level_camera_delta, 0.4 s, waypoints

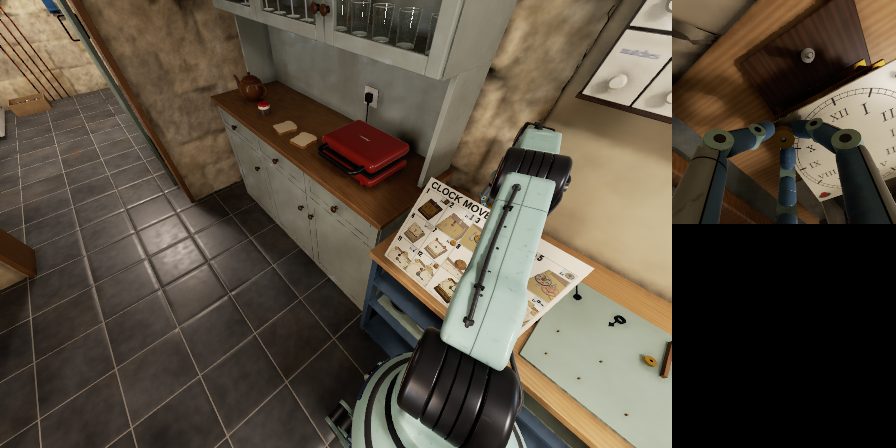R 544 620 641, -1 100 0, -42 0 -91, 23, tips 0 -20 147, 17 8 146, -15 14 147. Base. Camera 1529, 0 75 66, 100 0 0

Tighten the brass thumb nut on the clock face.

R500500500500500500512t500494500i505504501m491500500 B499500500
